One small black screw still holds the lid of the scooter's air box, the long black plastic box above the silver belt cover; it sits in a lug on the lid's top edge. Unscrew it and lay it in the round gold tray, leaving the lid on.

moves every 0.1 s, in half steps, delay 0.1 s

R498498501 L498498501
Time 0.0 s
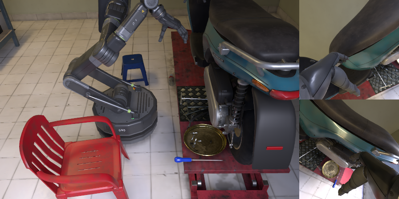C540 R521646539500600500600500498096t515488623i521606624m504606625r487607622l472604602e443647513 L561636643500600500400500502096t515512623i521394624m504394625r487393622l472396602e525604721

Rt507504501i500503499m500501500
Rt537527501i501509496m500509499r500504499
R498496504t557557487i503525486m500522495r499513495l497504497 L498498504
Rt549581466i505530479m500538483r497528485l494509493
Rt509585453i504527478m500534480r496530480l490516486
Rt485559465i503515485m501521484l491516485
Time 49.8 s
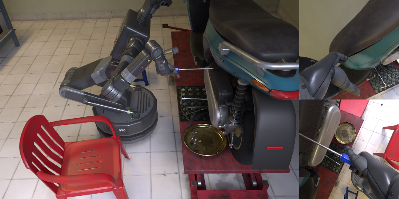C540 R522698559538536585508590458000t563597578i522539572m505537571r492534567l476536554e441706519 L561635643500600500400500502096t515512623i521394624m504394625r487393622l472396602e532630710

R498452493625500489500i501501496l501503499e473572543
R498456485625500489500l501504498
R496460478624500487500
R496472475607500488500e505604563
R496480475592500491500e541638580
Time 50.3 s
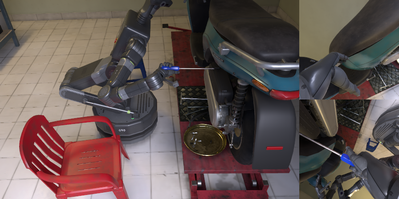C540 R522684556538444574510581557000t563597578i522540572m505537571r492535567l477537555e433723530 L561636643500600500400500502096t515512623i521394624m504394625r487393622l472396602e532630710

R496484478582500493500e572654599
R496486475592500491500e593658636
R495490466608500490500e603646675
R495500461621500487500e602620704
R495508461621500487500e588580710
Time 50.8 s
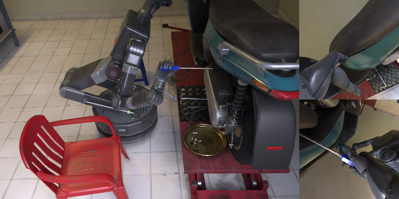C540 R522679546536407509512514598000t563597578i522539572m505537571r492535567l477537555e448758559 L561636643500600500400500502096t515512623i521394624m504394625r487393622l472396602e532630710

R494508473586500491500e558540651
R495504488539500495500
R497500497
hold
hold
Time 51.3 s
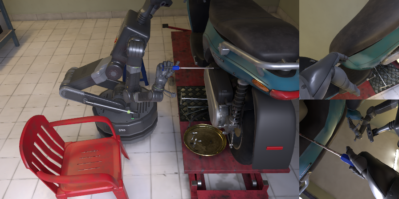C540 R521681538534418455511456589000t564597578i522539572m505537571r492535567l477537555e458768589 L561636643500600500400500502096t515512623i521394624m504394625r487393622l472396602e532630709

R497496500
R497496497
hold
R499496499501500499500
R501496501
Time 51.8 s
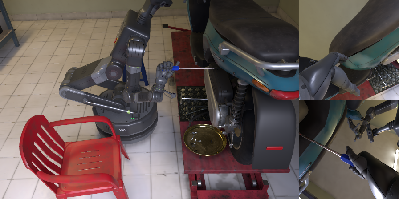C540 R521681538534417455511456589000t564597578i522539572m505537571r492535567l477537555e458768588 L561636643500600500400500502096t515512623i521394624m504394625r487393622l472396602e532630709

R504496501
R506498503
R509496502492500500500
R509492514459500504500
R510486528421502505500
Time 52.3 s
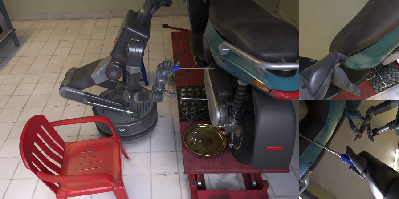C540 R522681538534417456511457590000t564597578i522539572m505537571r492535567l477537555e458768588 L561635643500600500400500502096t515512623i521394624m504394625r487393622l472396602e532630709

R511488536397502507500
R511492539390502509500e497448344
R509498541389500508500e499434351
R509506541389500508500e504424364
R511514536389500508500e501416375
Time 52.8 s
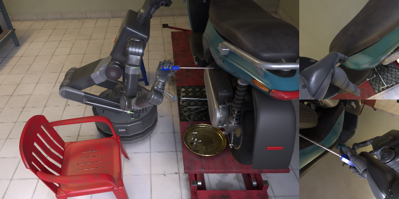C540 R522679549537411527511533594000t563597578i522539572m505537571r492535567l477537555e457759556 L561636643500600500400500502096t515512623i521394624m504394625r487393622l472396602e532631709

R510520533389500508500e496408387
R510524528389500508500e474388394
R508530524389500508500e462376404
R508534515387498509500e461370417
R508536509387498509500l499500499e471372434
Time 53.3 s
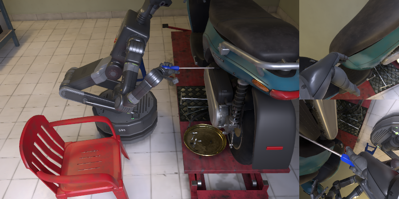C540 R522687558539468586510595531000t563597578i522539572m505537571r492535567l477537555e453736529 L561636643500600500400500502096t515512623i521394624m504394625r487393622l472396602e532631710

R506536503387498509500l498501498e479374446
R505536497387498509500e490380457
R505536488387498509500l499502498e502390464
R506528484396498509500i501502496l501503498e522410469
R506518487431498505500l502503499
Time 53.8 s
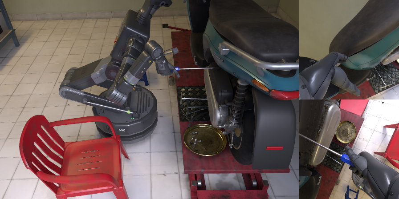C540 R522699558538551577507582443000t563596578i522539572m505537571r492535567l475537554e449708517 L561636643500600500400500502096t515512623i521394624m504394625r487393622l472396602e532631710

R508506494468498503500
R507498498l501500501
Rl501500502
Rl501500502
R504496501
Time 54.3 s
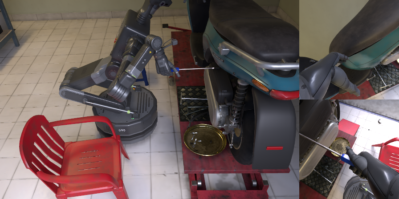C540 R522703556538572558507560421000t563597578i523539572m505537571r492535567l476536555e452702515 L561636643500600500400500502096t515512623i521394624m504394625r487393622l472396602e532631709

R496496502i501502496l501502501
R495490506524500500500l500503500e476504508
R495476514566500495500e456524522
R495462517603500493500e442544532
R496454513620498489500l500500498
